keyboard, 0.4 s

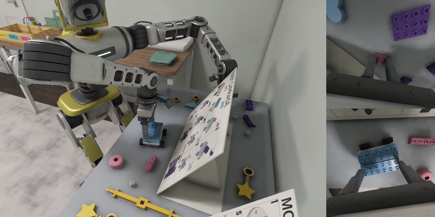R -53 508 550, 0 100 0, -16 0 -99, 89. L 271 555 708, 3 99 -12, 97 0 25, 25. Base. Camera 574, 0 61 80, 100 0 0

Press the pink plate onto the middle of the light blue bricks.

R> f10 x10 L> x25
